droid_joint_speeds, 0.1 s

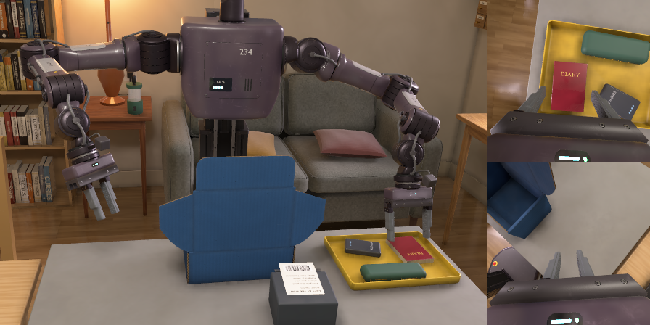R joints 82 77 -84 103 -62 8 -111, 520 -315 926, 31 35 -88, 75 -66 0, 30. L joints 14 71 -19 100 -69 -25 -76, 487 426 828, 34 3 -94, 10 -99 0, 89. Torso joints 696. Base. Camera 1603 -160 1493, -92 13 -38, 12 99 4

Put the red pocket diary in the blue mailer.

[0.00, 0.00, 0.00, 0.00, 0.00, 0.00, 0.00, 0.73, 0.05, -0.14, -0.11, -0.19, 0.13, -0.08, -0.19, 0.19, 0.000, 0.000, 0.000, 0.00]
